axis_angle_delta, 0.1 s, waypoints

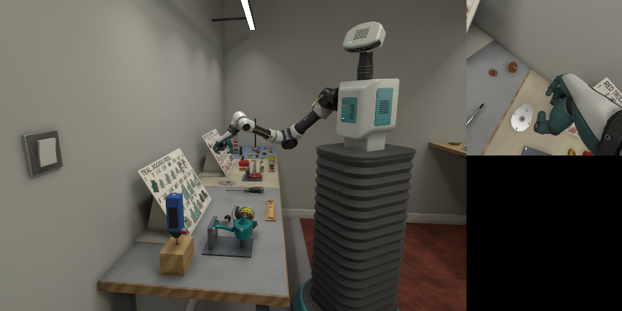R 476 -507 982, -7 -3 -100, 84 -55 -4, 22, tips 17 21 106, 17 73 107, 6 44 75, -10 40 66, -21 39 60. Base. Camera 985 901 1300, -36 -91 -21, -93 38 -2

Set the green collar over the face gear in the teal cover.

position: 0.2 0.3 0.0; rotation: -0.16 -0.21 -0.97 0.8; gripper: 2.2; thumb: 0.0 0.0 0.0; index: 0.0 0.0 0.0; middle: 0.0 0.0 0.0; ring: 0.0 0.0 -0.1; little: 0.0 0.0 0.0
base: -0.1 -0.8 -0.8
